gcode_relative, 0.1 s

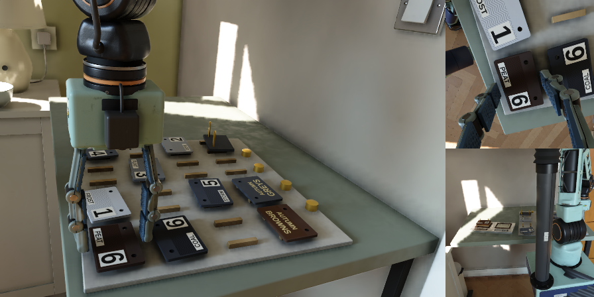R 300 -198 43, 0 1 -100, 99 -11 0, 64. Base. Camera 195 -588 319, 50 78 -37, 86 -50 11

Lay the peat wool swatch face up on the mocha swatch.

G91 G1 X-0.1 Y-0.5 Z-1.3
